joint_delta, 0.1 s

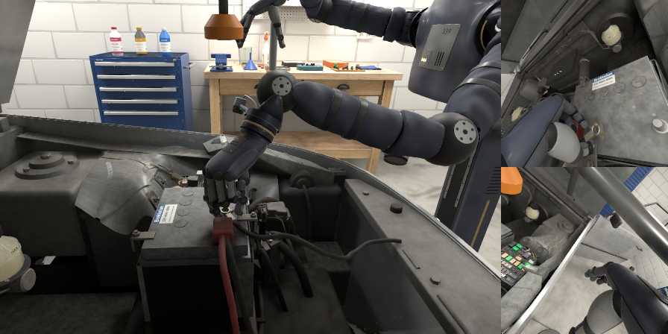R joints 101 23 -79 91 -114 91 -115, 598 -50 1135, 0 0 -100, 100 0 0, 96, tips 15 -12 123, 21 106 124, 4 106 125, -13 107 122, -28 104 102. L joints 48 28 -22 67 9 -81 33, 685 415 881, -6 13 -99, -86 -51 -1, 11, tips 14 -29 124, 15 -65 126, 6 -44 74, -10 -40 66, -21 -39 60. Torso joints 679. Camera 674 879 1173, -5 -91 -41, -100 5 1

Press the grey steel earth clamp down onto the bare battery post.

R500497499494500499498500 L497498499491499509501499t501498500i500500500m500500500l500500499
